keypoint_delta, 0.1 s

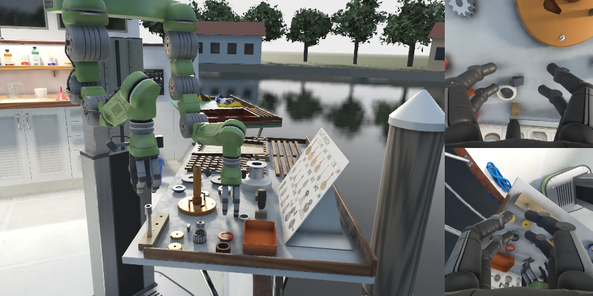R -197 359 852, 0 100 0, -48 0 88, 17, tips 18 -16 147, 18 17 147, -18 17 147, -18 -17 147. L 38 515 1065, 0 100 0, -1 0 100, 74, tips 18 49 147, 18 -40 143, -18 -40 143, -18 40 142. Base. Camera 549, 1 28 96, 100 -2 0

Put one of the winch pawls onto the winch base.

R500500500498500504502500496t500500500i500499500m500500500r500500500 L500500500500500482500500518t500491495i500511488m500511488r500488489 B500500500
